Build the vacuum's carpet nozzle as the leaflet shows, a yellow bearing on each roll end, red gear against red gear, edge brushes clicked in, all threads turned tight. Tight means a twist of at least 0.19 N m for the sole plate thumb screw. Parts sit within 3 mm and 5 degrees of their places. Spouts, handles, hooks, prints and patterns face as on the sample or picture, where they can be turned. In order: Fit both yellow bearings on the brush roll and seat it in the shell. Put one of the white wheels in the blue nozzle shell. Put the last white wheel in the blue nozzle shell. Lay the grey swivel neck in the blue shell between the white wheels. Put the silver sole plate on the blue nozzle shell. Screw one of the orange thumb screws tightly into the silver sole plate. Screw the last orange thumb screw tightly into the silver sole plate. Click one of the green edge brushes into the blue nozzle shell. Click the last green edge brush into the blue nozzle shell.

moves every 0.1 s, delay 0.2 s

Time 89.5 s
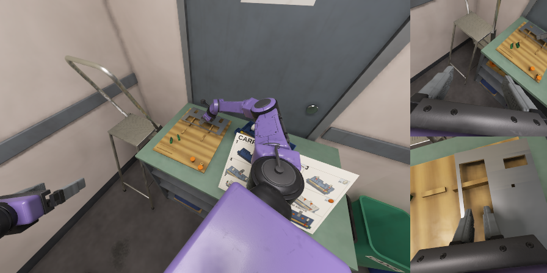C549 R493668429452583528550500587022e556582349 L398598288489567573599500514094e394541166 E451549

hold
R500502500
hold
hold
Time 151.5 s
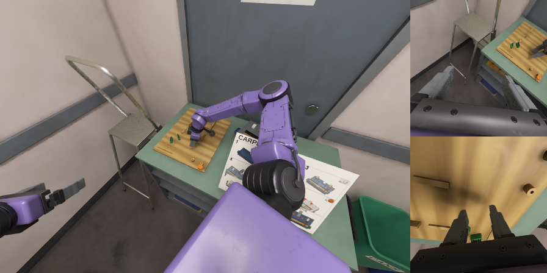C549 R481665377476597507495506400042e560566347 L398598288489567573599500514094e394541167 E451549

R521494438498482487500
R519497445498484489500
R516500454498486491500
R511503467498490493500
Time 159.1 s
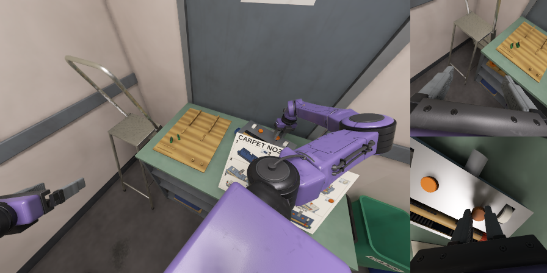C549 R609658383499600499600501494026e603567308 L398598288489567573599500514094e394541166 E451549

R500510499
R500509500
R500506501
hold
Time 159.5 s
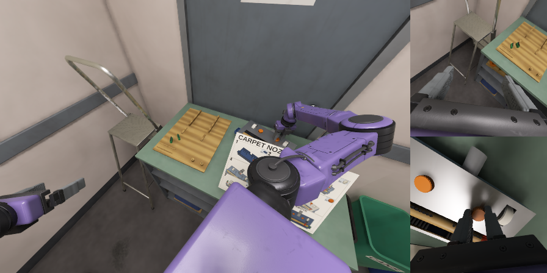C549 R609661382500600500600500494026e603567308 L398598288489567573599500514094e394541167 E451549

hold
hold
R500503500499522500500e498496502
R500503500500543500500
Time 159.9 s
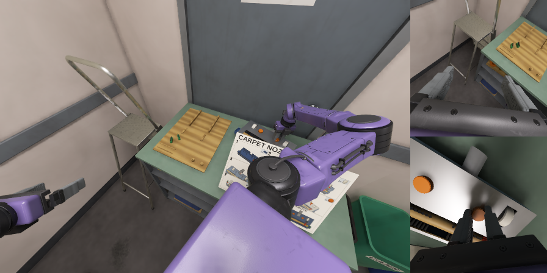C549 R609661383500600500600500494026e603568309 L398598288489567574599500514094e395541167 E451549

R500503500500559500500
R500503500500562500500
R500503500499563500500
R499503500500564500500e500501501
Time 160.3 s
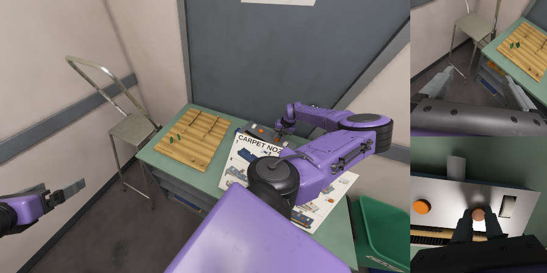C549 R609661383500600500584500446026e603567309 L398598288489567573599500514094e395541167 E451549

R499503500500564500500
R499503500500563500500
R499503500500563500500e500501501
R499502500500563500500
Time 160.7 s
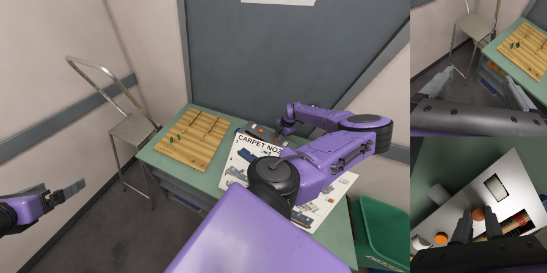C549 R609662383500600500522500402026e603568309 L398598288489567573599500514094e394541167 E451549

R499502500500564500500
R499502501500564500500e499499502
R499502501500563500500
R500502501500563500500
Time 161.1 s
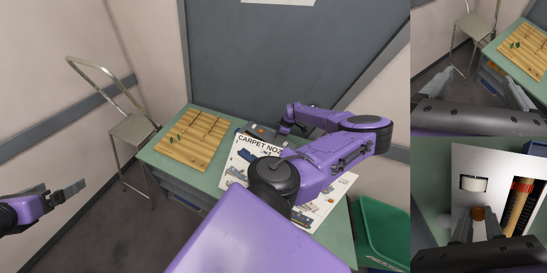C549 R609662382500600500447500415026e603568308 L398598288489567573599500514094e394541167 E451549

R500502501500563500500
R500502501500560500500
R500502501500542500500
hold
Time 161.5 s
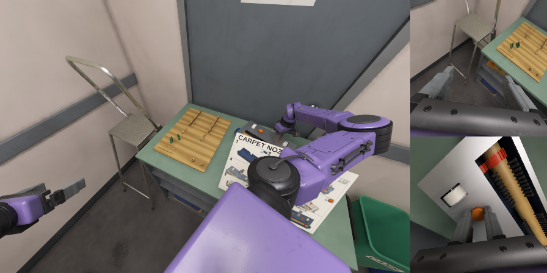C549 R609662382500600500403500476026e603568309 L398598288489567573599500514094e395541167 E451549

R500502501500506500500
hold
hold
R500502501500478500510e499498501
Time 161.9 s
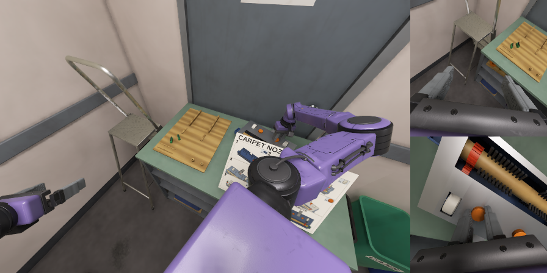C549 R609662382500600500400500503026e603569308 L398598288489567573599500514094e394541167 E451549

R500501501500455500509
R500501501500438500500
R500499500500435500500
R500498500500435500500e499497501
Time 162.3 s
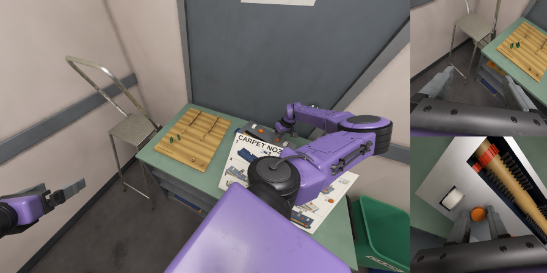C549 R609662382500600500404500471035e603568308 L398598288489567573599500514094e394541167 E451549

R500498499500435500500
R500499500500435500500
R499500500500435500500
R500501500500435500500e499497501
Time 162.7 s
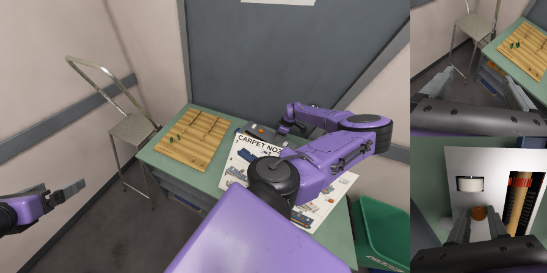C549 R609662382500600500455500411035e602568309 L398598288489567573599500514094e394541167 E451549

R500501500500435500500
R500500500500435500500
R500499500500435500500
R500499500500435500500
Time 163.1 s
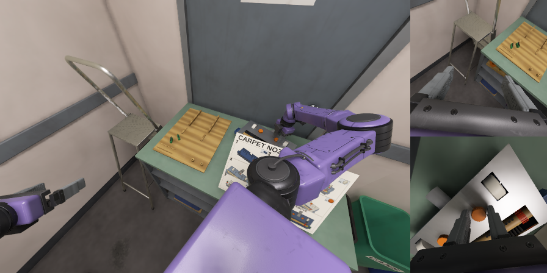C549 R609662382500600500533500406035e602567309 L398598288489567573599500514094e394541166 E451549

R500500500500435501500
R500500500500435501500e499498502
R500500500500435500500
R500500500500435500500
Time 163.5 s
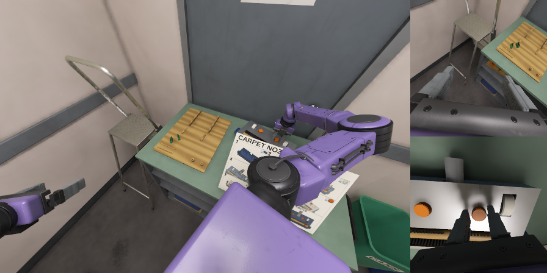C549 R609662382500600500591500459035e602568309 L398598288489567573599500514094e394541166 E451549

R500500500500435500500
R500500500500435500500
R500500499500435500500e500498499
R500500499500435501500
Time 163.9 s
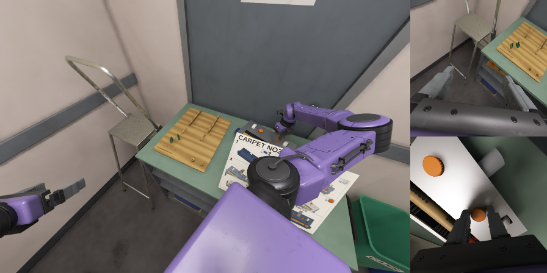C549 R609662383500600500593500538035e602567309 L398598288489567573599500514094e394541166 E451549

R500500500500435501500
R500500500500435500500
R500500500500435500500e499498501
R500500500500435500500
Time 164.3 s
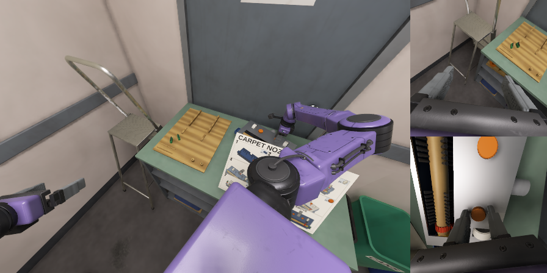C549 R609662382500600500537500593035e602567309 L398598288489567573599500514094e394541166 E451549

R500500500500435500500
R500499500500435500500
R500499500500438500500
R500500500499457500500e499499501
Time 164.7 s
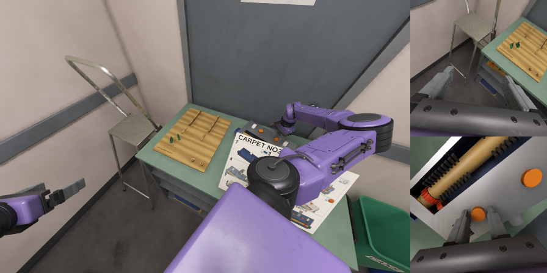C549 R609662382500600500458500591035e602567309 L398598288489567573599500514094e394541166 E451549

hold
R500500500500494500500
R500500500500499500500
hold
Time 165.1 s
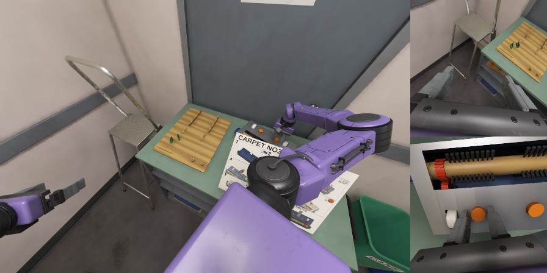C549 R609662382500600500421500561035e602567309 L398598288489567573599500514094e394541166 E451549

R500500499500504500465
R500500500500523500500
R499500500500544500500e500500500
R499500500500560500500
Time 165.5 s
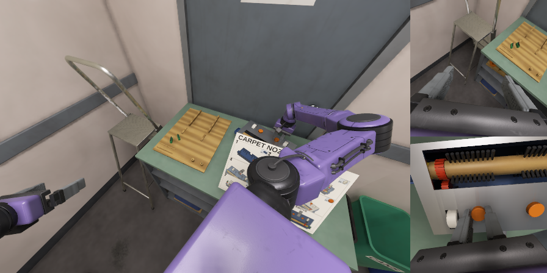C549 R609662382500600500422500563026e602567309 L398598288489567573599500514094e394541166 E451549

R499500500500564500500
R499500500500565500500e499498502
R499500500500565500500
R499500500500565500500
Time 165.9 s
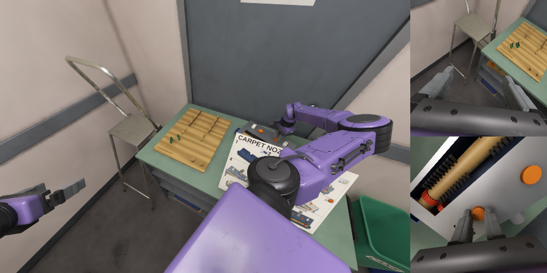C549 R609662382500600500482500598026e602568309 L398598288489567573599500514094e394541167 E451549

R499500500500565500500
R500500500500565500500
R500500500500565500500e500500501
R500500501500565500500
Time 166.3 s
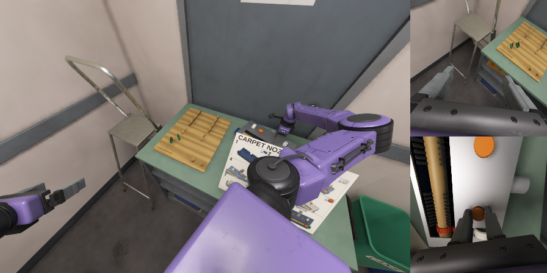C549 R609662382500600500559500581026e602567309 L398598288489567573599500514094e394541167 E451549

R500500501500565500500
R500500501500565500500
R500500501500565500500e499499503
R500500501500565500500
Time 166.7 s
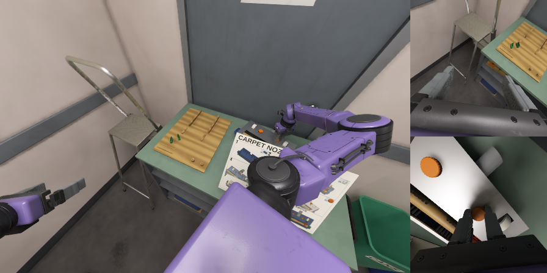C549 R609662382500600500599500514026e603568309 L398598288489567573599500514094e394541167 E451549

R500500501500565500500
R500500501500565500500
R500500501500565500500
R500500501500565500500e500501500
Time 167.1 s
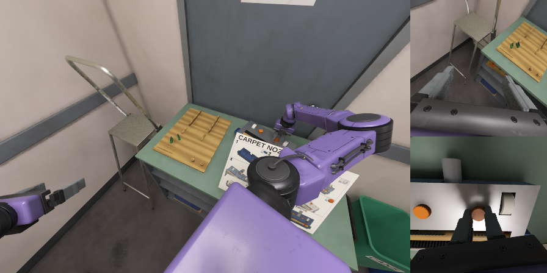C549 R609662382501600500579499438026e602567309 L398598288489567573599500514094e394541167 E451549

R500500501500566500500
R500500501501566500500e500499500
R500500500501565500500
R500500500500565500500
